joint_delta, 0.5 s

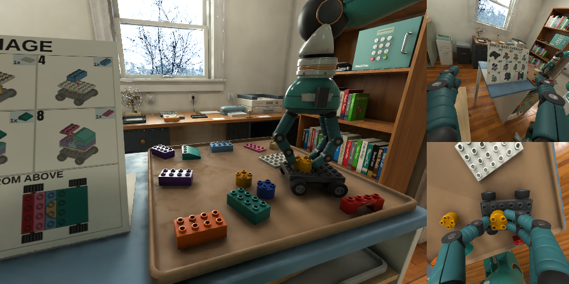R joints 67 114 -74 127 -82 67 -9, 296 -435 941, 0 -1 -100, -77 -63 0, 23, tips 0 -21 144, 12 17 146, -12 20 146. L joints 19 63 43 88 -59 88 -121, 422 455 1198, 58 -79 -19, -76 -61 22, 126, tips 0 75 145, 12 -74 147, -12 -74 147. Torso joints 479. Base. Head -45 17. Camera 174 -67 1079, 67 -68 -29, -71 -70 0

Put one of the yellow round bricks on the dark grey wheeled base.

R499500500500499499500510t500496500i500507500m500504500 L500500499500500500500500 B500500500
